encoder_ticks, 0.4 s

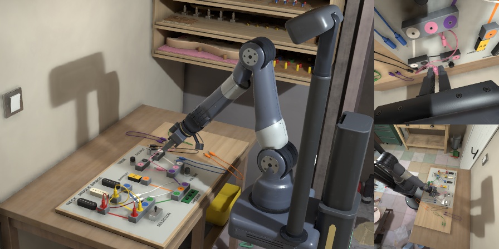R joints 9 24 116 -94 -6 -95, 512 -50 109, 64 0 -77, -3 100 -2, 11. Torso joints 508. Base. Camera -272 1505 1035, 37 -82 -43, -90 -43 5
2156,2321,3370,977,1977,962,11,508,0,0,2048

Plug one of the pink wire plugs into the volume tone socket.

2096,2256,3392,825,2098,1125,0,508,0,0,2048
